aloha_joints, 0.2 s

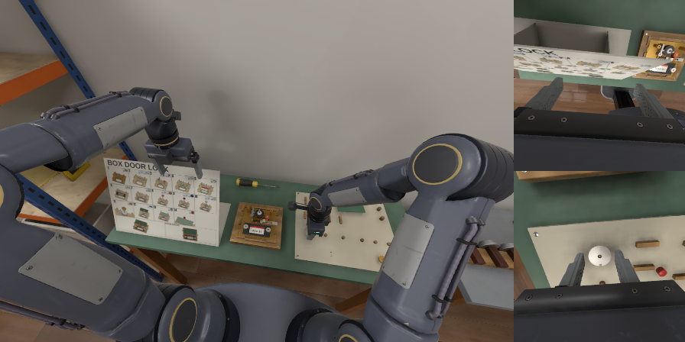R joints -11 41 -2 117 -38 31 -47, 399 -142 894, 0 0 -100, 100 0 0, 46. L joints 1 6 0 97 -21 77 3, 404 299 1152, 0 0 -100, 0 -100 0, 110. Torso joints 578. Base. Camera 51 12 1590, 66 10 -74, 14 -99 0
[0.020, 0.113, 0.000, 1.685, -0.358, 1.351, 0.061, 1.00, -0.184, 0.709, -0.037, 2.036, -0.657, 0.549, -0.827, 0.42, 0.578, 0.000, 0.000, 0.000]

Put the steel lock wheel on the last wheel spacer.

[0.020, 0.113, 0.000, 1.686, -0.358, 1.351, 0.061, 1.00, -0.186, 0.722, -0.045, 2.036, -0.664, 0.534, -0.819, 0.42, 0.578, 0.000, 0.000, 0.000]
